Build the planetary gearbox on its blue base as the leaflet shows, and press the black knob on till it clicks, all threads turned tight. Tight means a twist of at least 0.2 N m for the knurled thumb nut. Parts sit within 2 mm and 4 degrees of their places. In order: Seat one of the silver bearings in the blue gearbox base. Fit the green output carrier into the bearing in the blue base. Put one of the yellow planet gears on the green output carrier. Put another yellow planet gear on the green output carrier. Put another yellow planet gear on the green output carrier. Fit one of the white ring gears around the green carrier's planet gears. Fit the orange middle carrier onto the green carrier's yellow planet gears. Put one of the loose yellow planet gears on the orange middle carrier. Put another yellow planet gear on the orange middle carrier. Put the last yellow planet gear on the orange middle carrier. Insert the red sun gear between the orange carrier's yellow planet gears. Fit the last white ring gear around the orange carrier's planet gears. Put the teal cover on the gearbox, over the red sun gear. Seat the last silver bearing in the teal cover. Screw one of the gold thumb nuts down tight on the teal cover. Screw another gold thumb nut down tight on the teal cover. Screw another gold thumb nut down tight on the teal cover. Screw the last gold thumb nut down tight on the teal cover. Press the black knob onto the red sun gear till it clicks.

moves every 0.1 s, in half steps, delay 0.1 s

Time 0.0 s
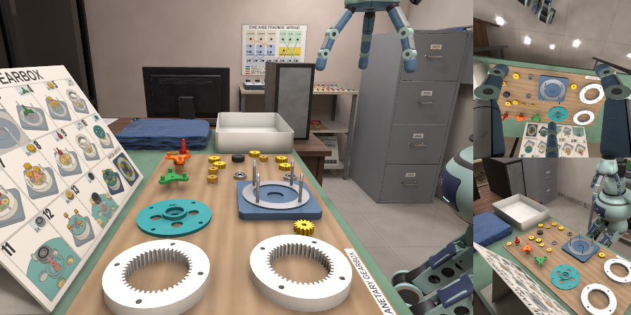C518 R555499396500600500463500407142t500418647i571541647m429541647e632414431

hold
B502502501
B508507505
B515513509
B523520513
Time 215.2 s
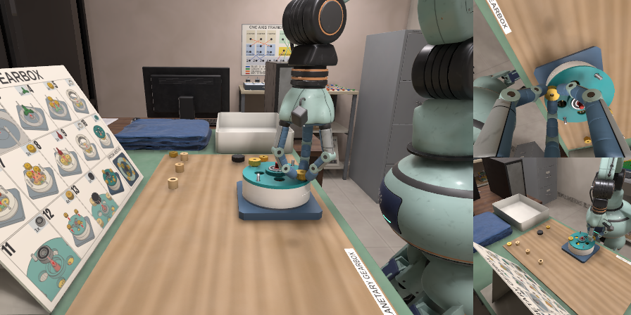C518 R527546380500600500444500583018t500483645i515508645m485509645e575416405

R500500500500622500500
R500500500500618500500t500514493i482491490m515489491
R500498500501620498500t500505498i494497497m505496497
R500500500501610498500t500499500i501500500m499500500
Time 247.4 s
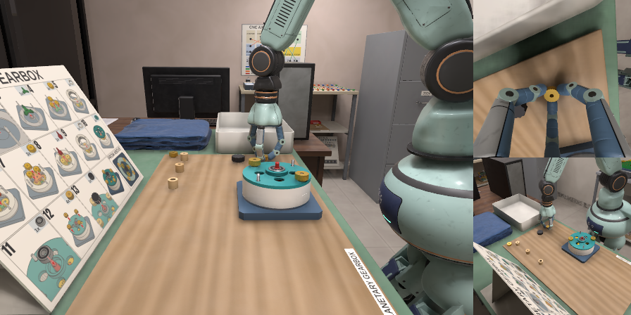C518 R517562454500600500564500424020t500482645i515508645m485509644e559427432

R499450486500488500500
R495444466500482500500
R492444446500478500500
R491452432500474500500
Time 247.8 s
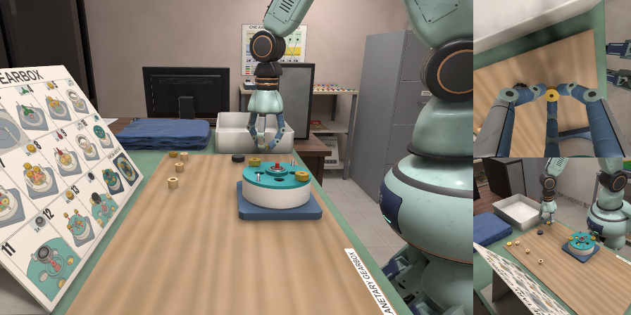C518 R517552450500600500570500429020t500482645i515508644m485509645e565422427

R489460426500472500500
R488468424498470499500
R487472421498468499500
R488478419498466499500
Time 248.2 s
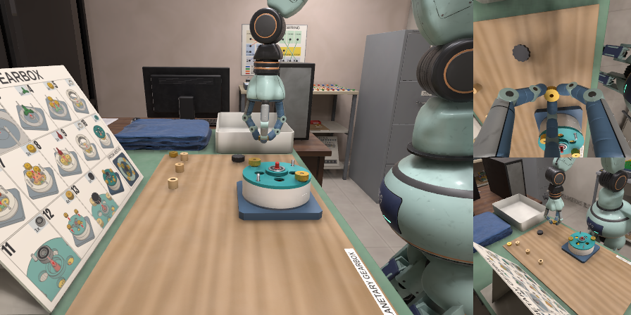C518 R515543434500600501584501445020t500482645i515508644m485509645e572417420

R489482417498466499500
R489484417497466501500
R487486418497466501500
R487490417498466499500
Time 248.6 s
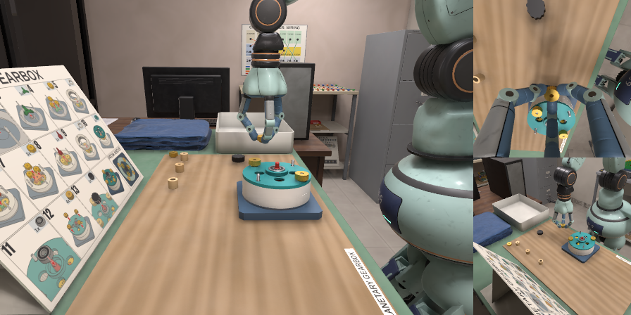C518 R512539416500600500595500468020t500482645i515508644m485509645e575416415

R487494417498466499500
R488496415497468501500
R487498417497472501500
R489502417500474500500
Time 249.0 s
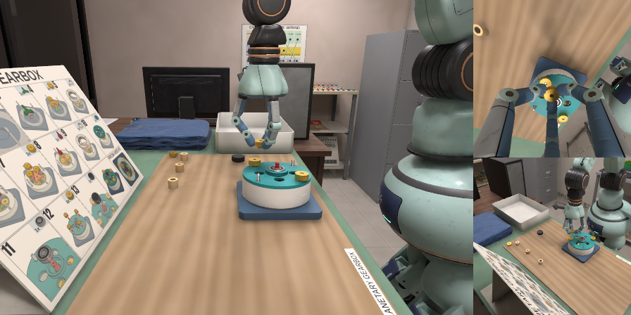C518 R510537398500600500600500493020t500482645i515508644m485509645e573416410

R489508422500478500500
R491520439498482499500
R494526461497488501500
R498518483497494501500
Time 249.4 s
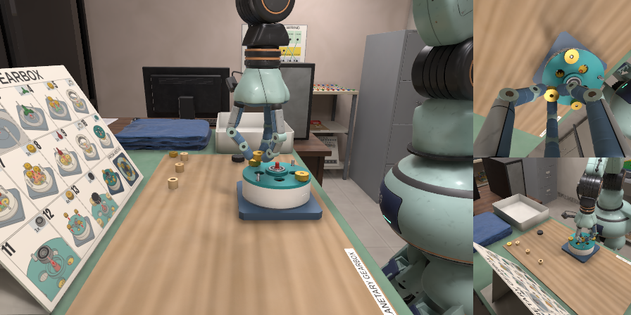C518 R508539382500600501600500510020t500482645i515508644m485509645e568419404

R500506496
hold
hold
hold
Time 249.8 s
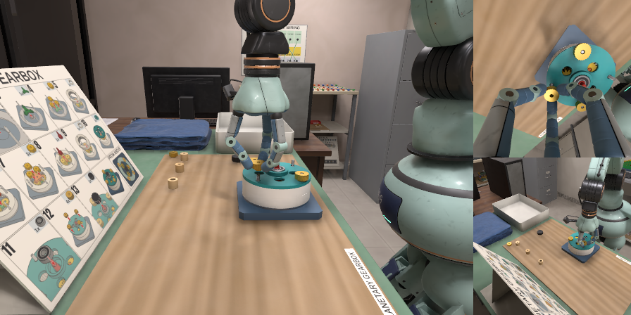C518 R508541379500600500599500512020t500482645i515508644m485509645e566420403

R501504503
R501506503
R500508500
R500510500
R500512500
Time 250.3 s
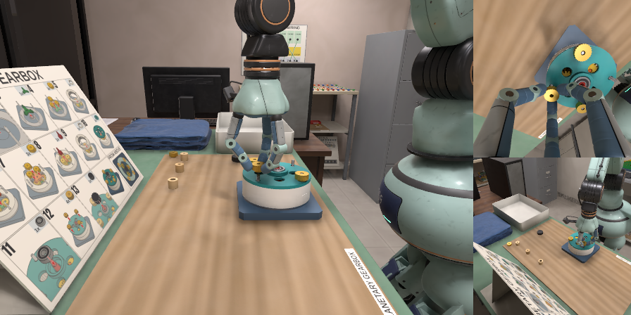C518 R508543380500600500599500512020t500482645i515508644m485509645e566420403

R502510501t500508496i491495496
R502510501
R500510500
R500508500
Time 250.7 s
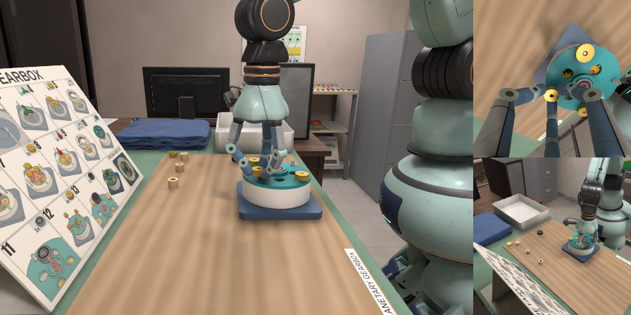C518 R508545380500600500599500512020t500482645i515508645m484509645e564421403

R500506500
R502506501
hold
R500500500
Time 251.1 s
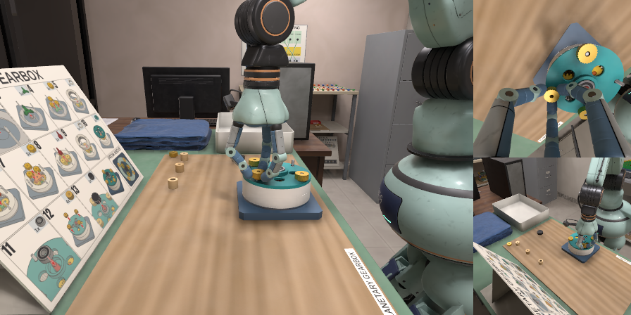C518 R508546380500600500599500512020t500482645i515508645m484509645e564421402

hold
hold
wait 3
R502500501500550500500
R502500501500598500500t500513494i484492491m516490490
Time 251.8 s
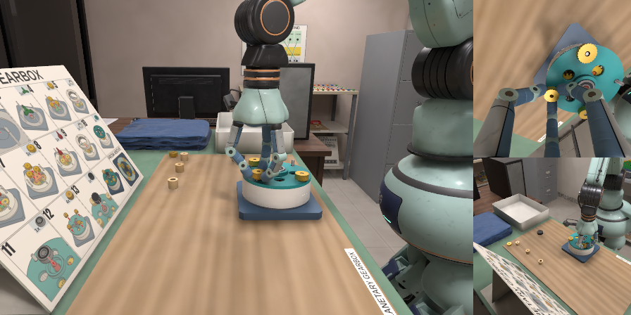C518 R508546379500600500600500508020t500482645i515508645m485509645e564421402

R502500501500618500500t500516492i480490488m520487487
R502500501500620500500m521487486
R500500500501620498500t500517492
R500500500501618498500
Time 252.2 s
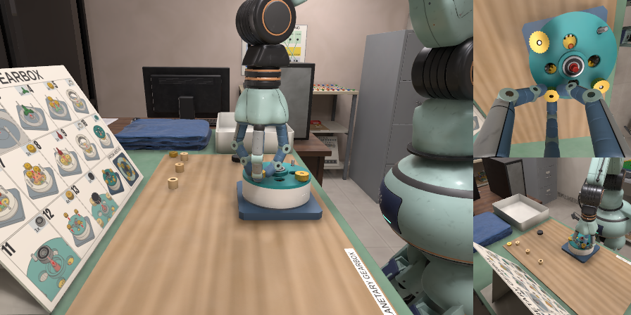C518 R508546379499600500570500429019t500482645i514508644m484509645e564421403

R501500498500618500500
R501500498500620500500
R500498500500618500500
R500498500500618500500
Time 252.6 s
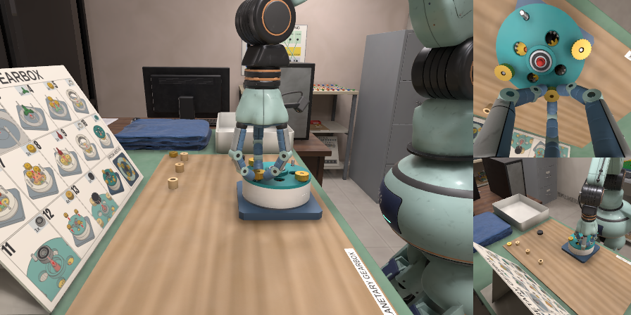C518 R508546379500600500489500401018t500483645i514508644m485509645e564421402

R500500500500616500500
R500500500500618500500
R500498500500620500500
R500498500498620499500
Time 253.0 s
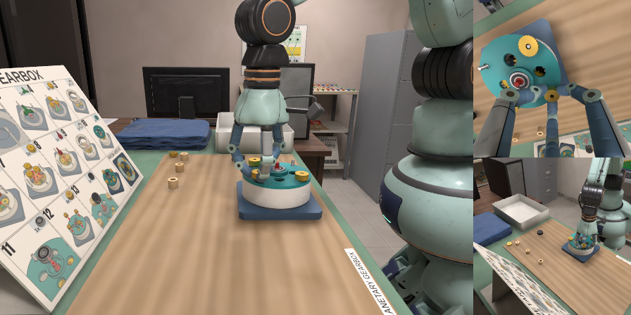C518 R508546379500600501416500446018t500483645i514509645m485509645e564421402

R500500500498618499500
R500500500500620500500
R499498502500620500500
R499498502500618500500
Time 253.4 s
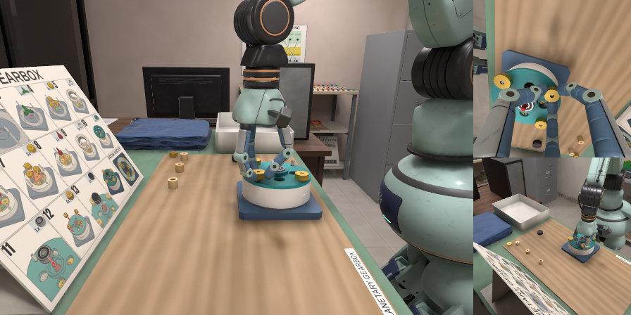C518 R507546379500600500405500531018t500483645i514509645m485509645e564422402

R499498502500620500500
R500500500500618500500
R500500500500618500500
R501498503500620500500
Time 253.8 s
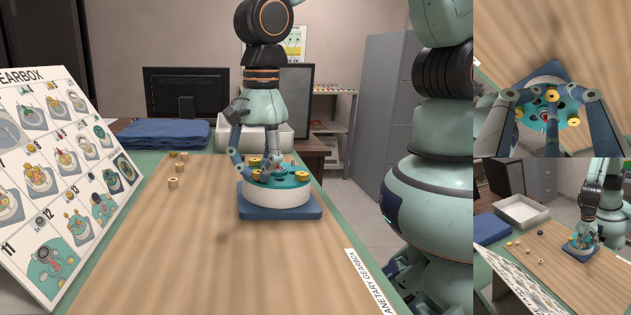C518 R507546379500600500464500593018t500483645i514508645m485509644e563422402

R501498503501620498500
R502500501501620498500t500513494i485492492m516490491
R502500501500620500500t500504498i494497498m505497498
R502498501502612501500t500499500i501501500m499501500
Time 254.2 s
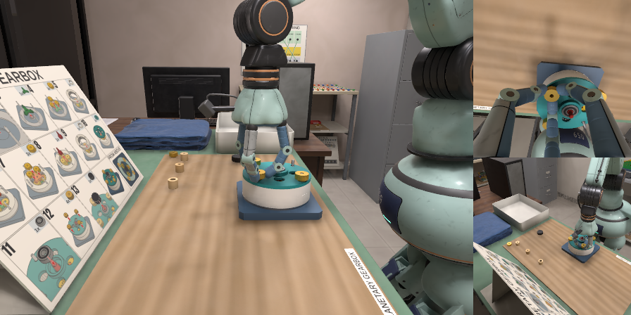C518 R507546379500600499550500587019t500482645i515508645m485509645e563422402

R502498501501570498500t500498500i502502500m498501500
R500500500500526500500
hold
hold
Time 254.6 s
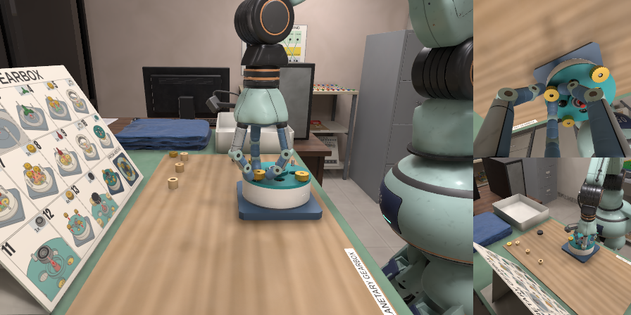C518 R508546380500600500581500558024t500480646i517510645m483510645e564421403

R500492500500450500500
R501486498500400500500t500500499
R501490498500382500500
R500496500500380500500
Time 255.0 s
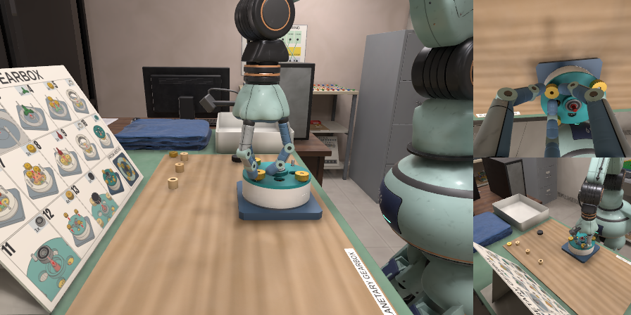C518 R508544379500600500546500589024t500480645i517510645m483510645e565421403

R498500499500382500500t500499500i502501500m499500500
R500500500500382500500t500498501i503501501m498501501
R500500500500382500500t500497501m497501501
R500500500500378500500t500497501i502501501
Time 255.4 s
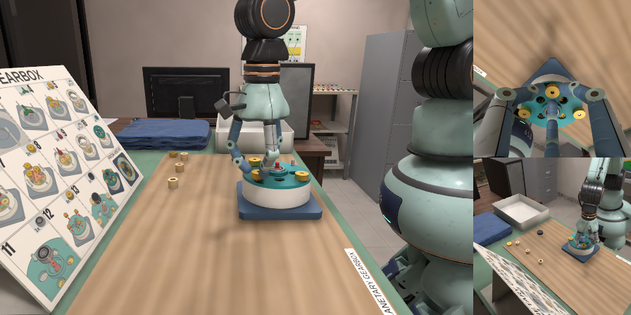C518 R508544379500600500459500591027t500479645i519511646m482511645e565421403

R500500500500380500500t500498501m498501501
R500500500500382500500
R500500500498380499500
R500500500498380499500
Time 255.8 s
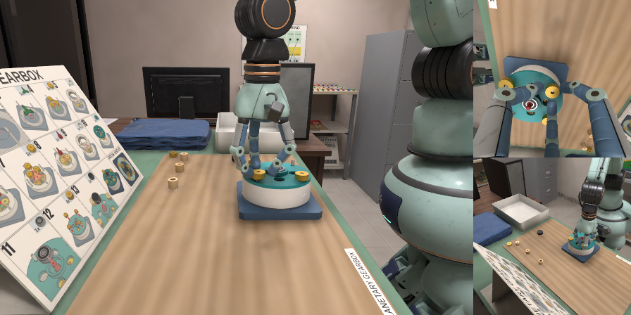C518 R508544379500600500403500526031t500476646i520511646m480512646e565421403

R500500500500380500500i501501500
R500500500500380500500
R500500500500380500500
R500502500500378500500
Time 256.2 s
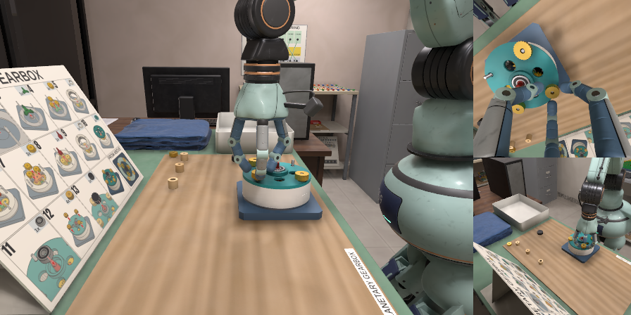C518 R508544379500600500419500441032t500476646i521512646m480512646e565421403

R500500500500378500500
R500500500500380500500
R500500500499380502500
R500500500499378502500
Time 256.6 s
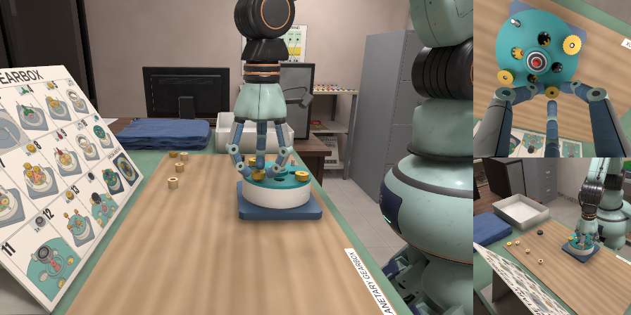C518 R508544379500600500496500400032t500476646i521512646m480512646e565421403

R500500500500380500500
R500500500500382500500
R500504500500382500500
R500506500500380500500t500504500i497498500m504498500
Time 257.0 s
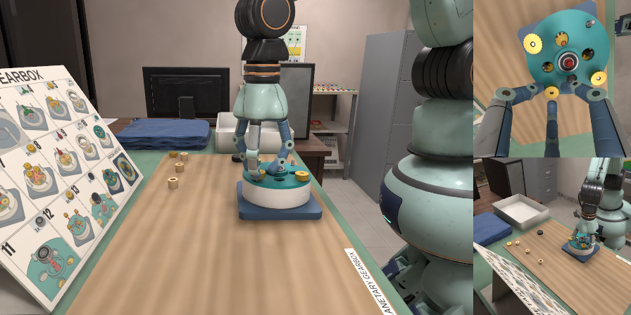C518 R508544379500600500576500435032t500476646i521512646m480512646e565421403

R500506500500380500500
R500504500499388502500t500504500i497498500m504498500
R500502500499432502500t500504500i496498500m504498500
Rt500504500
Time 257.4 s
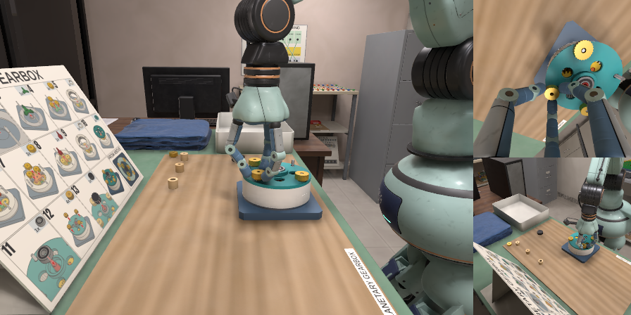C518 R508545379500600500599500512024t500480646i518510646m483510646e564421403

R500500500500496500500t500501500i499500500m501499500
Rt500506497i493496496m509495495
Rt500512494i485491491m517490490
R500502500500510500500t500517491i479488487m522487486
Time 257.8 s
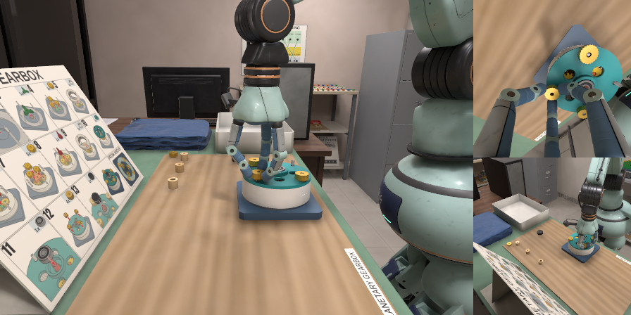C518 R508545379500600500599500517021t500482646i516509646m485509646e564421403

R500500500500550500500t500517491i480488487m522488486
R499500502500594500500
R499500502500616500500t500517491i479488487m522486485
R501498503501618498500t500517491
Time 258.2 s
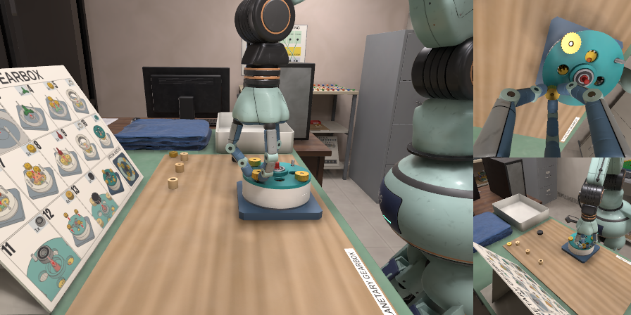C518 R507546379499600500591500459018t500483645i515508645m486509646e564421403

R501500503501620498500i478488487
R501500503500620500500
R501498503500620500500
R501500503501618498500
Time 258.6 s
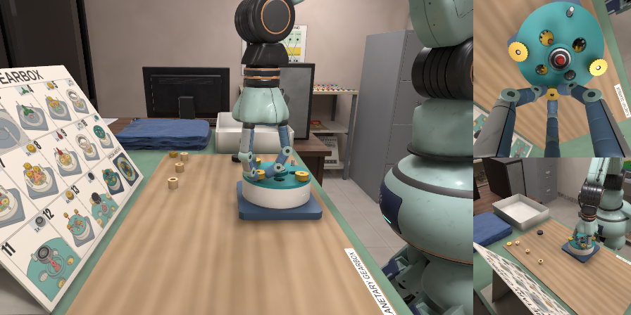C518 R507545379499600500535500406018t500483645i515509645m486509646e564421402

R501500503501618498500
R502500501500618500500
R502500501500620500500
R502500501500620500500
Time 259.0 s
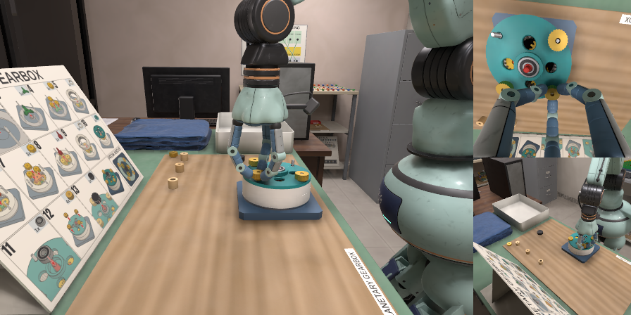C518 R507546379500600500450500414018t500483645i515509645m486509646e564421402

R502500501501620498500
R502500501501620498500
R502500501500620500500
R502500501500620500500
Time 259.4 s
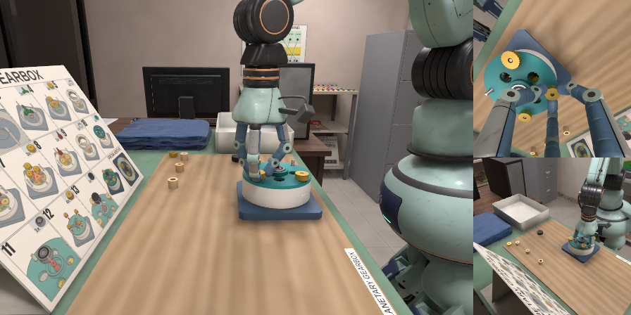C518 R507546380500600501401500485018t500483645i515509645m486509646e564421402

R502500501500622500500
R502500501500620500500i477489486m521485485
R502500501500618500500
R502500501500618500500
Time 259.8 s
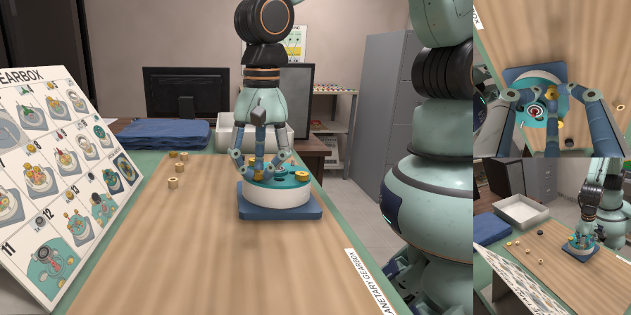C518 R508546380500600500427500568018t500483645i515509645m486509646e564421402

R500500500500620500500
R500500500500620500500
R500500500500622500500
R500500500500622500500t500513493i483491490m517489489
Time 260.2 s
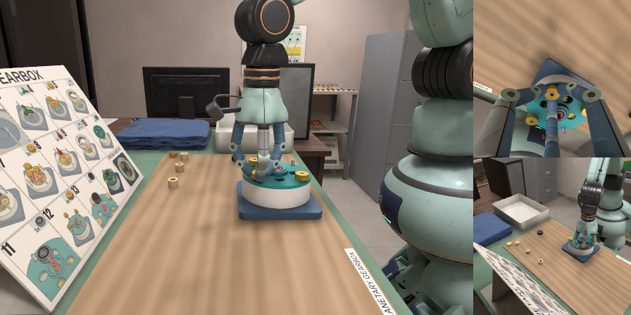C518 R508546379500600500507500600018t500483645i515509645m486508646e564421402

R500500500501620498500t500505498i494497497m506496497
R500500500501612498500t500499500i501500500m499501500
R500500500500572500500t500497500i503502500m497502500
Rt500497500i503502500
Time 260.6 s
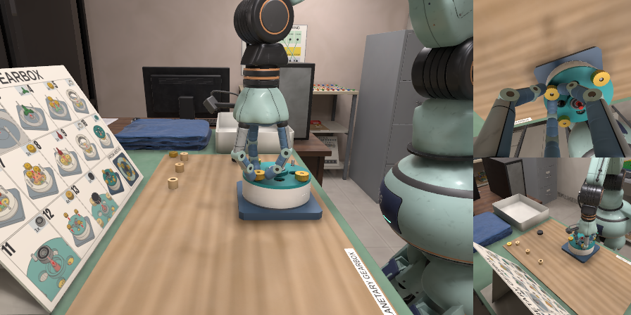C518 R508546379500600500578500562022t500481646i516509646m484509646e564421402

R500500500500504500500
R500500500i501501500
Rt500499500i501501500m497501500
R500500500500490500500t500498501i501501501m497501501
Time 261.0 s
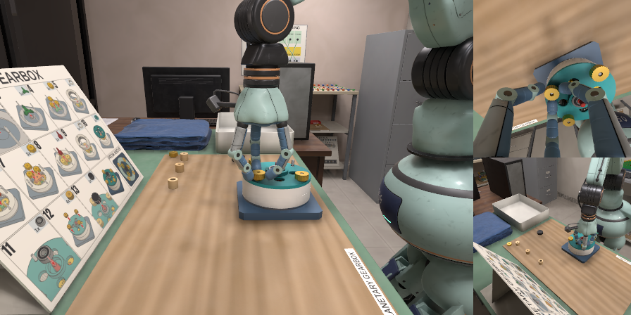C518 R508546379500600500581500558026t500478646i519511646m483510646e564421403

R500494500500450500500i502501501
R500488500500406500500m498501501
R500492500500386500500t500499500
R500498500500382500500
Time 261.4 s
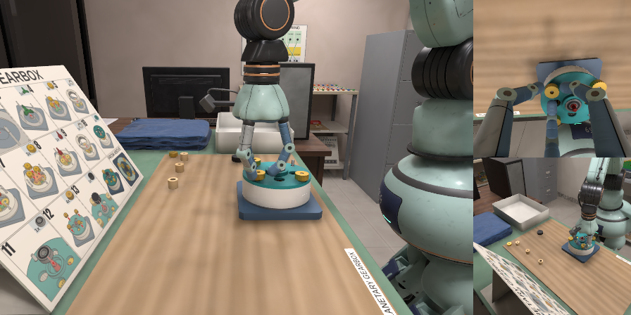C518 R508544379500600500546500589031t500477647i520511646m480511647e565421403

R500500500500380500500
R500500500499380502500
R500500500498380499500
R499500502500380500500
